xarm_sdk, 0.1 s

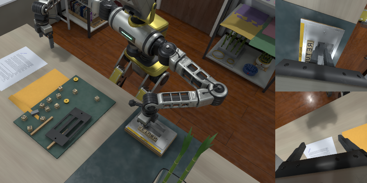R 350 -400 121, 0 0 -100, 3 100 0, 110. L 274 348 67, -14 -2 -99, -98 -14 14, 17. Base. Camera 846 677 1075, -52 -38 -77, -70 70 13
right.set_servo_cartesian([349.8, -399.5, 120.7, 179.9, 0.1, 178.3])
right.set_gripper_position(850)
left.set_servo_cartesian([273.8, 348.4, 67.5, 171.9, 0.1, -81.7])
left.set_gripper_position(133)
base.move(0.0, 0.0, 0.0)

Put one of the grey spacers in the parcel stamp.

right.set_servo_cartesian([349.8, -399.6, 120.7, 179.9, 0.1, 178.3])
left.set_servo_cartesian([274.9, 347.5, 60.4, 171.9, 0.1, -81.7])
left.set_gripper_position(102)
base.move(0.1, 0.1, 0.0)
